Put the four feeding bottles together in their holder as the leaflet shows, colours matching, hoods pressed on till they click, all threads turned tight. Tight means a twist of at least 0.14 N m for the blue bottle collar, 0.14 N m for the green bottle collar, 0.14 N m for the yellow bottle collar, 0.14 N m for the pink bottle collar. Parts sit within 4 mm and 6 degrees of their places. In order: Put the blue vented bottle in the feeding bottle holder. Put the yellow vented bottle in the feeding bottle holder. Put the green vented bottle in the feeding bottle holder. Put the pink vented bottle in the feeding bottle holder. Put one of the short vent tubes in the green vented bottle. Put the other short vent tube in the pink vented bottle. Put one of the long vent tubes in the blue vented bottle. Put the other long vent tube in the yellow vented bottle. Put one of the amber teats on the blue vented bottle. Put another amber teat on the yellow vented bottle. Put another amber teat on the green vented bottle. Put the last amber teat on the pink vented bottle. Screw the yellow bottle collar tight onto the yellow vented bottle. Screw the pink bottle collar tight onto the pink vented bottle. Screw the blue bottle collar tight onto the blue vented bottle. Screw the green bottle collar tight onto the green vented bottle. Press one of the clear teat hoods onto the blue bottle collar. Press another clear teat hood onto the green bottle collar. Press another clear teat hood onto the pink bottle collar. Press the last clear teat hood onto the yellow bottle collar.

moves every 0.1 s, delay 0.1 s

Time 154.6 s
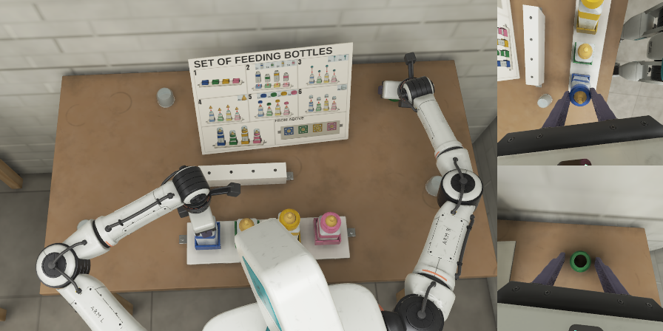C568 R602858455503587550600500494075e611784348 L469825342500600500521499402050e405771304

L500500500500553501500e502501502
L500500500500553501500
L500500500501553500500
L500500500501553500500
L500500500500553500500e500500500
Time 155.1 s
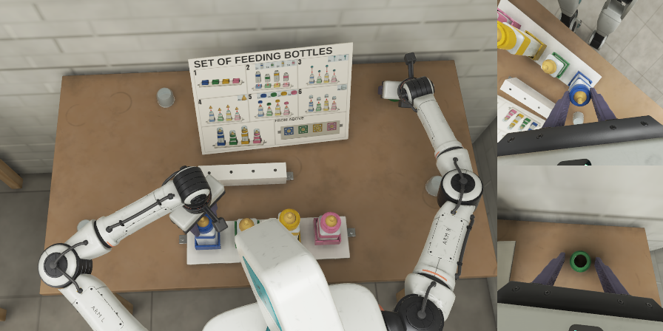C568 R602859455503587550600500494075e611784348 L469825342500600500427500431050e405774304

L500500501500553500500
L500500501500553500500
L500501500501553500500
L500500500501551500500
L500500500500533500500e499500500
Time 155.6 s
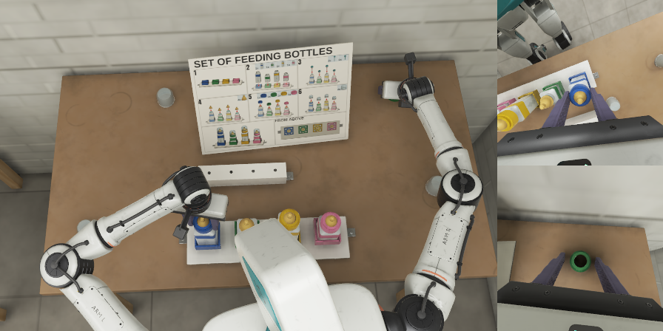C568 R602858455503587550600500494075e611784348 L468826342500600500404500526050e406775304

hold
hold
hold
L500500500500500500510
hold
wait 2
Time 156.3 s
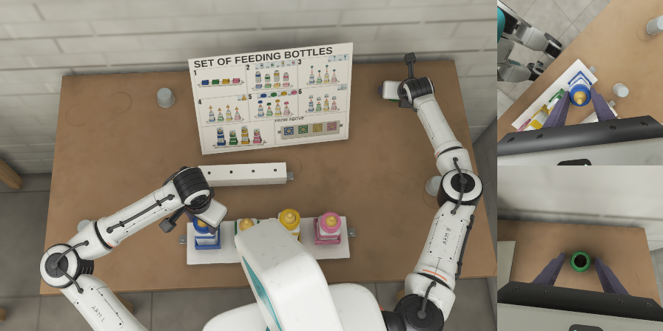C568 R602858455503587550600500494075e611784348 L468826342500600500415500553050e406775304

hold
hold
L500500500500498500500
L500500500500482500500
L500500500500462500500
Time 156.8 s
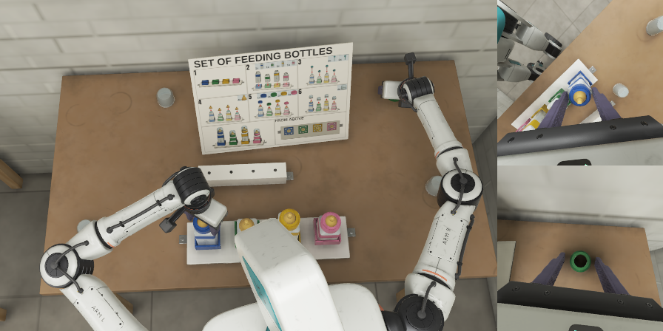C568 R602858455503587550600500494075e611784348 L468826342500600500414500552060e406775304

L500500500500453500500e498496498
L500500500500452500500
L500500500500452500500
L500500500500452500500
L500500500500452500500
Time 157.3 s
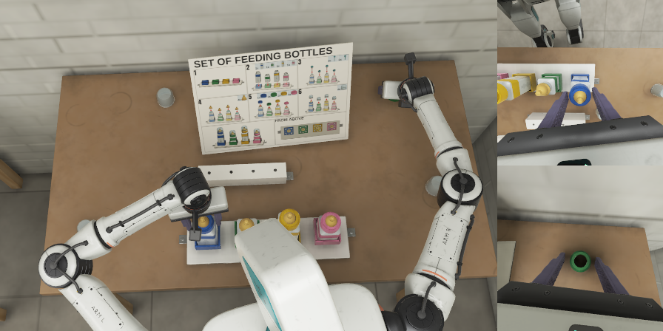C568 R602858455503587550600500494075e611784348 L469826342500600500402500480060e405774304

L500500500500452500500e499497499
L500500500500452500500
L500500500500452500500
L500500500500452500500e499496499
L500500500500452500500
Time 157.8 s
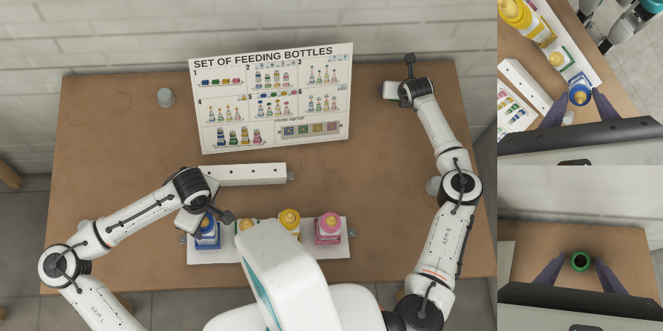C568 R602858455503587550600500494075e611784348 L469826342500600500466500406060e405773304

L500499500500452500500
L500500500499452500500
L500500500499452500500e499495499
L500500500500452500500
L500500500500452500500
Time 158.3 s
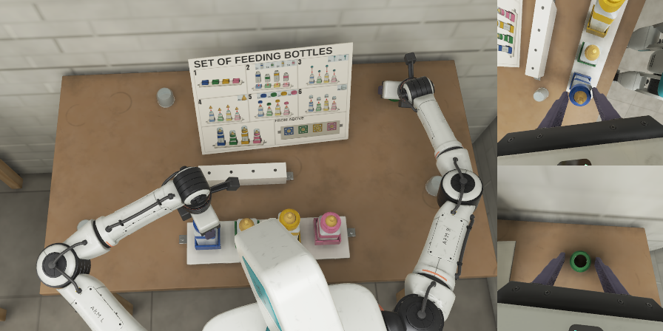C568 R602859455503587550600500494075e611784348 L469826342500600500555500417060e405771304

L500500500500452500500
L500500500500451500500
L500500500500451500500e498495498
L500500500500452500500
L500500500500455500500
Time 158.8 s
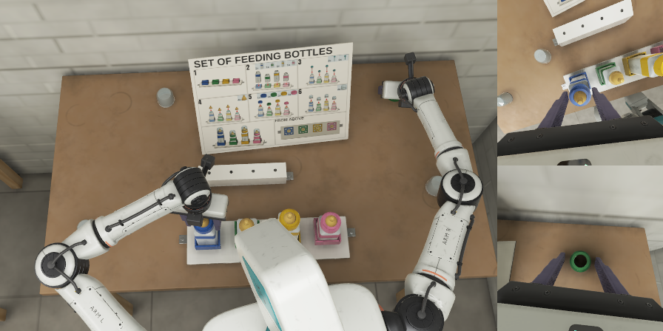C568 R602858455503587550600500494075e611784348 L469826342500600500599500486060e405769303

L500500500500471499500
L500500500500489499500
hold
L500500500500501500484
hold
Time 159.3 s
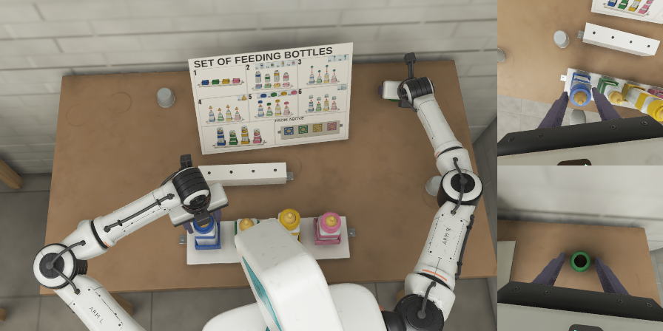C568 R602858455503587550600500494075e611784348 L468826342500600500592500540060e405769303

hold
hold
hold
hold
L500500500500521500490
L500500500500541500500
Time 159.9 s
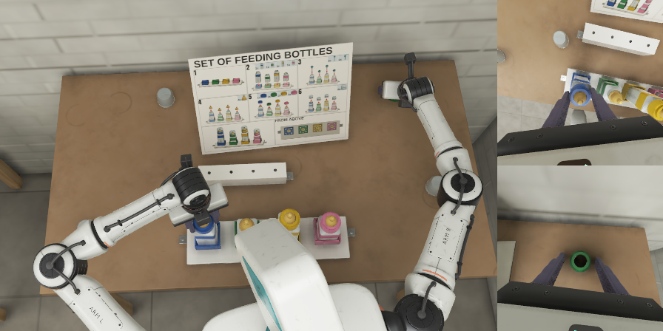C568 R602858455503587550600500494075e611784348 L468826342500600500592500539050e405769303

L500500500500548501500e502501502
L500500500500548501500
L500500500500548500500
L500500500500549500500
L500500500500549500500e500500500
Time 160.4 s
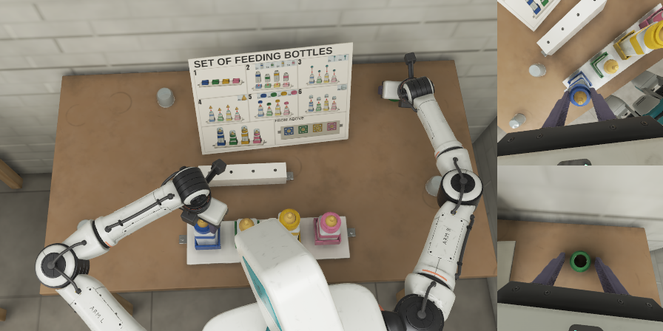C568 R602858455503587550600500494075e611784348 L469826342500600500589500454050e405771304

L500500500500548500500
L500500500500548500500
L500500500501549500500
L500500500501549500500
L500500500500548500500e500499500
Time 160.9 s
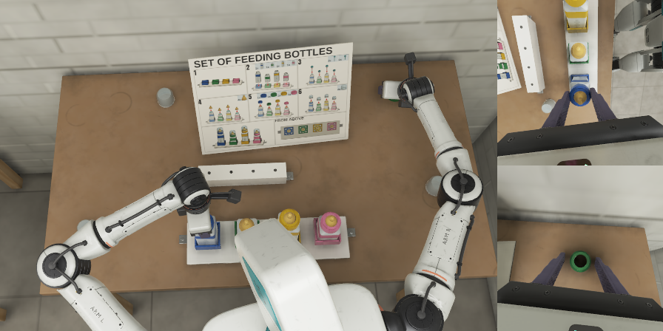C568 R602858455503587550600500494075e611784348 L469826342500600500506500400050e405772304

L500500500500548500500
L500500500501549500500
L500501500501549500500
L500500501500546500500
L500500501500535500500
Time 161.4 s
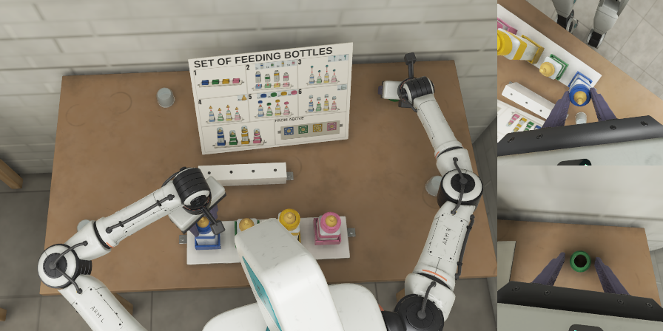C568 R602858455503587550600500494075e611784348 L469826342500600500423500436050e405773304

L500500500501523500500
L500500500501518500500
L500500501500517500500
L500500501500513500500
L500500500501509500500
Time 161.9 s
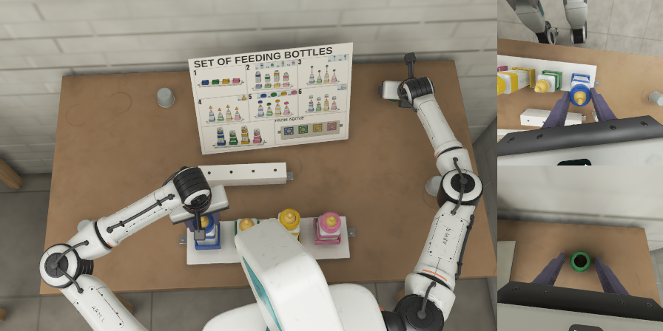C568 R602858455503587550600500494075e611784348 L469826342500600500405500470050e406775304

L500500500501507500500
L500500500500498500500
hold
hold
hold
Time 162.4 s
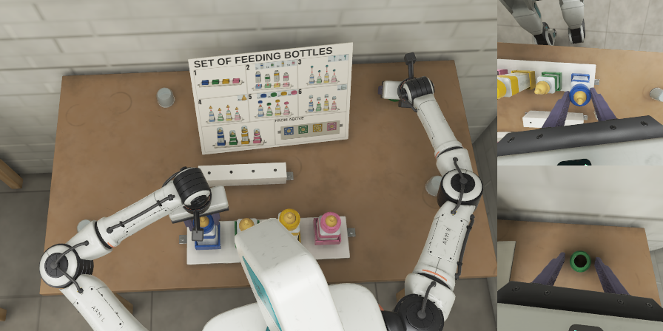C568 R602858455503587550600500494075e611784348 L469826342500600500403500475050e406775304

hold
R500500500500500500468 L500500500499500500525
hold
hold
hold
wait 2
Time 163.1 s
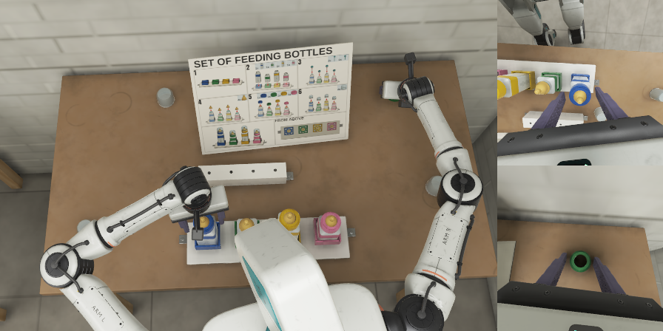C568 R602858455503587550600500494056e611784348 L468826342500600499403500475075e406775305

hold
hold
R500496500 L500496500
R500484500500500500490 L500485500e500482499
R500470499 L498472500500499500500e498470496
R498456497 L493461500500497500500e498465493
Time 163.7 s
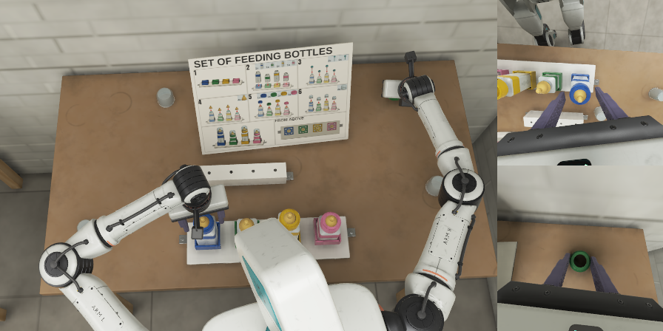C568 R602855455503586550600500495050e612783348 L469823342500600499403500475075e406771304

R494448493 L485461501500493500500e495468488
R486449485499499500500 L471474502500486500500e488480481
R477456477499498500500 L459491502500479500500
R468468469500498500500 L455507502500475500500
R463479462500498500500 L456519502500473500500
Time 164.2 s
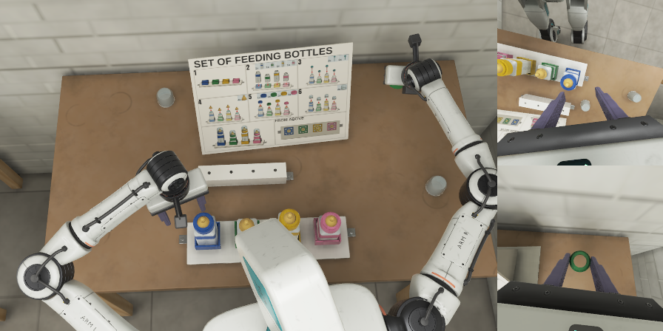C568 R596829448502587550600500496050e620770344 L456808343500600500411500455075e400759296

R460489459499497500500 L458523503500472501500
R459493459499497501500 L459524502500471501500
R458495458499497501500 L460523502500470501500
R458495458498497500500e501493498 L461523502500470501500e490507481
R458495458498497500500e497491501 L462523502500470501500
